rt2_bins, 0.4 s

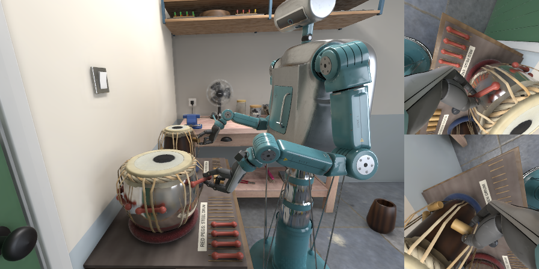R 485 -233 185, 90 40 -17, -12 -13 -98, 10, tips 15 29 124, 15 63 125, 6 45 63. L 445 263 204, 89 -44 -13, 9 -11 99, 2, tips 15 -34 125, 16 -57 126, 7 -45 63. Base. Camera 449 854 526, 1 -96 -27, -100 -1 -3

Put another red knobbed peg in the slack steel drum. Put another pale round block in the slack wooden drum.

0 136 121 128 124 123 126 255 128 128 128 128 128 128 128 128 128 141 137 127 128 128 131 255 128 128 128 128 128 128 128 128 128 128 128 128
